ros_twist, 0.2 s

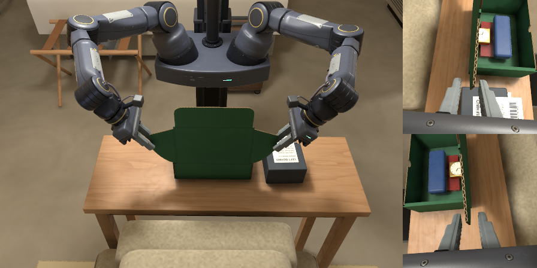R 612 -180 182, -1 57 -82, 100 1 -1, 24. L 612 188 183, -1 -58 -82, -100 1 0, 25. Base. Camera 1316 -9 958, -69 -2 -72, -2 100 -1

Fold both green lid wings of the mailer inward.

right_twist: {linear: {x: -0.004, y: 0.026, z: -0.040}, angular: {x: 0.00, y: 0.00, z: 0.00}}
right_gripper: {position: 0.000}
left_twist: {linear: {x: -0.006, y: -0.028, z: -0.038}, angular: {x: 0.00, y: 0.01, z: -0.04}}
left_gripper: {position: 0.000}
cmd_vel: {linear: {x: 0.000, y: 0.000}, angular: {z: 0.00}}
